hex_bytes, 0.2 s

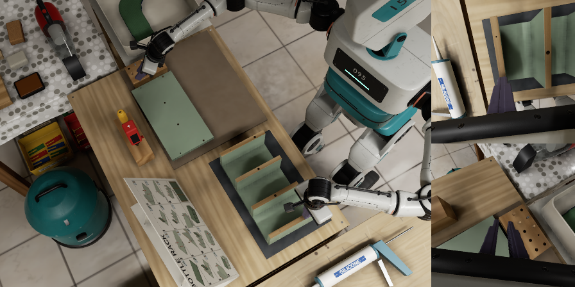R -365 1520 942, -49 87 7, 16 1 99, 20. L 227 1492 376, 0 100 -1, -48 1 88, 0. Base. Camera 1628, -4 92 39, 100 5 0

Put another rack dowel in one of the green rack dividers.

91690B9127877FC8D4D76800800800800800800FFD800800800
